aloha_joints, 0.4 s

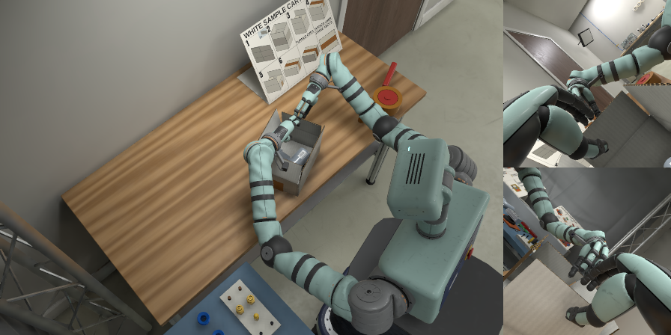R joints 59 33 14 67 145 -130 -17, 585 -226 174, 2 60 -80, 2 80 60, 36, tips 13 16 105, 17 63 105, 4 64 105. L joints 79 15 -35 66 117 -62 -32, 574 -159 183, 1 -59 -80, -2 80 -59, 35, tips 13 -16 105, 18 -63 106, 4 -64 106. Torso joints 164. Base. Camera 162 575 1419, 31 -38 -87, -81 -58 -4
[1.375, 0.261, -0.612, 1.155, 2.035, -1.087, -0.556, 0.44, 0.013, -0.016, 0.105, 0.018, -0.063, 0.106, 0.004, -0.064, 0.106, 1.027, 0.582, 0.238, 1.171, 2.534, -2.268, -0.288, 0.44, 0.013, 0.016, 0.105, 0.017, 0.063, 0.105, 0.004, 0.064, 0.105, 0.164, 0.000, 0.000, 0.000]

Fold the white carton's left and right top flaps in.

[1.394, 0.300, -0.614, 1.224, 2.030, -1.091, -0.476, 0.44, 0.013, -0.016, 0.105, 0.018, -0.063, 0.105, 0.003, -0.064, 0.106, 1.027, 0.582, 0.239, 1.171, 2.534, -2.268, -0.288, 0.44, 0.012, 0.015, 0.104, 0.017, 0.063, 0.105, 0.004, 0.063, 0.105, 0.164, 0.000, 0.000, 0.000]
